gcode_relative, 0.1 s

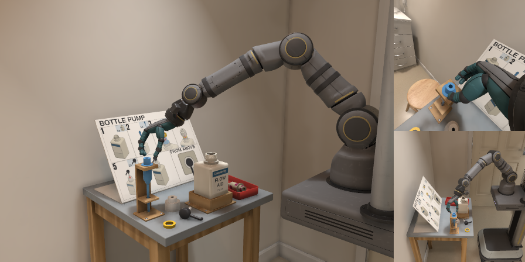R 538 332 995, -13 40 -91, 95 30 0, 34, tips 13 16 105, 18 63 106, 4 62 105. Base. Camera -284 938 1263, 70 -69 -20, -70 -71 0

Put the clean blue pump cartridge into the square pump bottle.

G91 G1 X-0.5 Y2.3 Z-4.2 A0.0 B0.0 C0.0 S31.9
M100 (thumb) 0.0 1.9 0.0
M100 (index) 0.0 -1.4 0.0
M100 (middle) 0.0 -1.5 0.0
